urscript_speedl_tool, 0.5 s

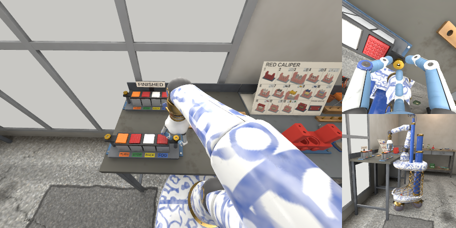R 24 464 257, 0 100 -1, 100 0 2, 34, tips 0 -25 147, 22 12 147, -21 13 146. Base. Head 0 50. Camera 1439, 0 77 64, 100 0 0

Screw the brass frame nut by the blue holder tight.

speedl(in_tool([-0.001, -0.001, -0.035, 0.00, 0.00, 0.00]), a=5)
rq_move(195)
set_thumb([0.000, 0.000, 0.000])
set_index([0.000, 0.000, 0.000])
set_middle([-0.002, -0.002, 0.000])
set_base([0.000, 0.000, 0.000])
set_head([0.00, 0.00])
